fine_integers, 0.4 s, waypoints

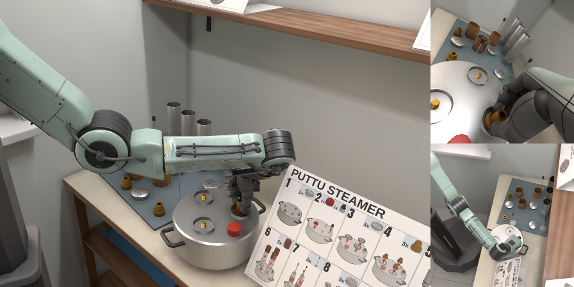R 47 -593 138, 0 0 -100, 99 -15 0, 17, tips 19 37 149, 31 74 150, 8 73 150, -13 48 79. Base. Camera -641 -213 752, 80 -35 -49, -38 -92 3
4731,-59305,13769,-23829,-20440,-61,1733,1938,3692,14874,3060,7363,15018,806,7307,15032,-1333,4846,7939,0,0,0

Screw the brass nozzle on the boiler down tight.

4807,-59120,13769,-28651,-12866,10,0,2266,6318,13919,2860,6263,14618,709,6245,14476,-1333,4854,7399,-2,3,-11
